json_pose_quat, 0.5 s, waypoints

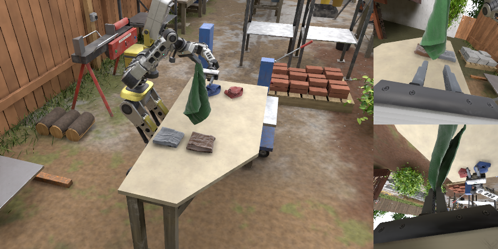R 438 -300 1197, 55 44 -71, -82 45 -35, 4. L 431 -42 950, 2 -98 -21, -100 -2 0, 36. Base. Camera 831 -1738 1803, -25 79 -56, 95 30 1
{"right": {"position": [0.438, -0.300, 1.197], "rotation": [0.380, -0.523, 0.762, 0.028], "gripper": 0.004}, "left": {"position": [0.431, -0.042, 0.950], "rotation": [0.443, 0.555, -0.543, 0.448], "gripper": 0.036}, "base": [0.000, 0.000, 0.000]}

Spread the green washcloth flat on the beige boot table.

{"right": {"position": [0.430, -0.295, 1.196], "rotation": [0.382, -0.394, 0.835, -0.031]}}
